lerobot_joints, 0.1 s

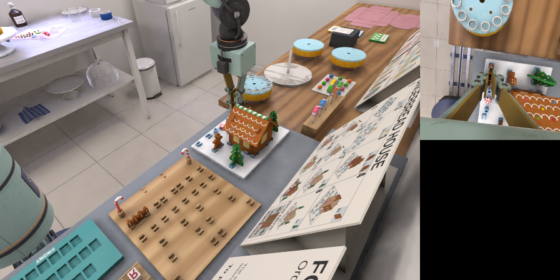R joints 29 45 94 4 37 -33, 786 -408 954, 8 0 -100, 1 -100 0, 7. Torso joints 160. Base. Camera 178 -880 1494, 52 53 -67, 67 -74 -6
{"j1.pos": 29.3, "j2.pos": 45.0, "j3.pos": 93.9, "j4.pos": 3.8, "j5.pos": 36.9, "j6.pos": -33.0, "grip.pos": 4, "t1.pos": 159.7, "forward.pos": 0.0, "left.pos": 0.0, "turn_left.pos": 0.0}

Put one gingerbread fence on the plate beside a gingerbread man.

{"j1.pos": 28.6, "j2.pos": 46.4, "j3.pos": 90.9, "j4.pos": 1.3, "j5.pos": 41.3, "j6.pos": -30.4, "grip.pos": 4, "t1.pos": 159.6, "forward.pos": 0.2, "left.pos": 0.0, "turn_left.pos": 0.0}
